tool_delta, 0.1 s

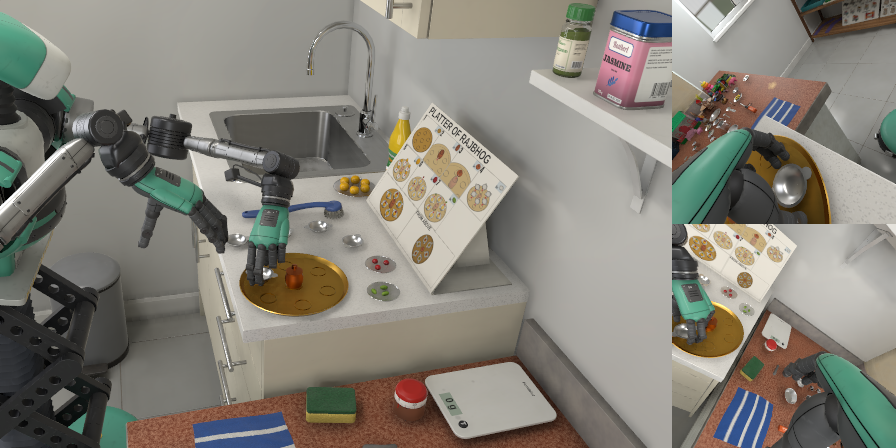R -210 564 911, 0 100 0, 99 0 16, 96, tips 15 -12 123, 21 106 124, 4 106 125, -13 107 122, -28 104 102. L -108 788 1171, 1 100 1, 16 -1 99, 60, tips 15 -9 125, 24 -86 126, 7 -83 125, -10 -40 65, -21 -39 59. Base. Camera 813, 3 50 87, 100 -6 0

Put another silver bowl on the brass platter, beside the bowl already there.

R500500500t500500500 L510514486500500495502t500502500i500500500m500498500r500500501l500500500 B500500500
